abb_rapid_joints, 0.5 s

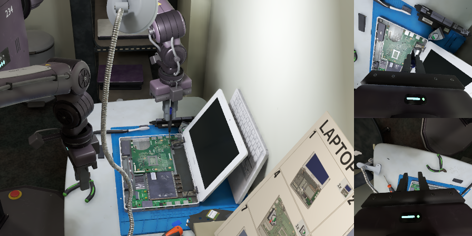R joints 115 43 -120 128 -69 7 -48, 366 -161 150, 0 0 -100, -64 77 0, 26. L joints 105 36 -117 95 -70 10 -82, 502 179 126, 0 0 -100, 78 63 0, 11. Torso joints 560. Base. Camera 718 -893 916, -14 79 -59, 98 21 4
T_ROB_R: MoveAbsJ [115.1,42.7,-120.2,127.8,-69.2,6.8,-48.5], vmax, fine, tool0;
T_ROB_R: g_MoveTo 26.5;
T_ROB_L: MoveAbsJ [104.5,35.8,-117.1,95.4,-70.2,9.8,-82.5], vmax, fine, tool0;
T_ROB_L: g_MoveTo 10.5;
Set_torso [559.7];
Set_base [0.0,0.0,0.0];

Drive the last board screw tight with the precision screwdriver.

T_ROB_R: MoveAbsJ [115.0,42.6,-120.2,127.7,-69.2,6.7,-48.5], vmax, fine, tool0;
T_ROB_L: MoveAbsJ [103.7,35.8,-116.1,94.9,-71.0,9.4,-66.2], vmax, fine, tool0;
T_ROB_L: g_MoveTo 0.0;
Set_base [0.1,0.0,0.0];
